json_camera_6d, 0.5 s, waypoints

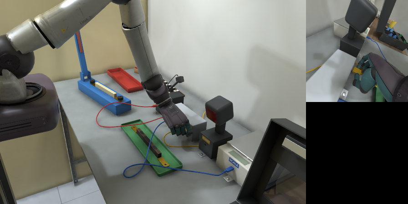R 117 121 974, 26 77 58, 50 41 -76, 5, tips 15 33 106, 18 61 108, 6 45 62, -10 44 56, -22 42 51. Base. Camera 583, 0 -89 -46
{"arm": {"position": [0.117, 0.121, 0.974], "rotation": [0.829, -0.485, 0.277, 0.496, 0.412, -0.764], "gripper": 0.005, "thumb": [0.015, 0.033, 0.106], "index": [0.018, 0.061, 0.108], "middle": [0.006, 0.045, 0.062], "ring": [-0.010, 0.044, 0.056], "little": [-0.022, 0.042, 0.051]}, "base": [0.000, 0.000, 0.000]}

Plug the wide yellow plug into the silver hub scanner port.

{"arm": {"position": [0.119, 0.118, 0.977], "rotation": [0.826, -0.491, 0.278, 0.502, 0.414, -0.759], "gripper": 0.000, "thumb": [0.020, 0.056, 0.092], "index": [0.023, 0.037, 0.091], "middle": [0.006, 0.045, 0.062], "ring": [-0.010, 0.044, 0.055], "little": [-0.022, 0.042, 0.051]}, "base": [0.000, 0.000, 0.000]}
